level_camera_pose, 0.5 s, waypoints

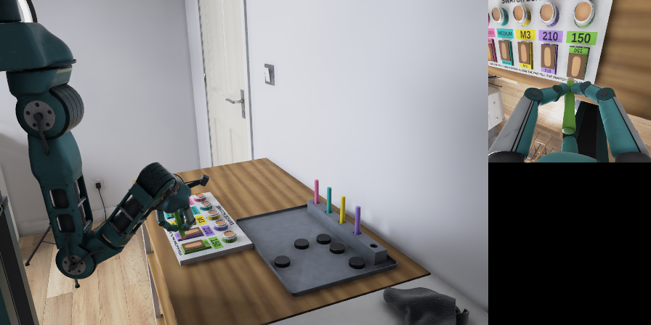R -201 511 1006, 3 93 37, -6 38 -92, 7, tips 0 -10 152, 10 6 152, -11 7 153. Base. Camera 618, -2 32 95, 100 6 0
R450628501503593537494538408007t500500500i500500500m500500500 B500500500

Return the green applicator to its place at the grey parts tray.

R497616508518593531452536420010t498518489i476493485m528482478
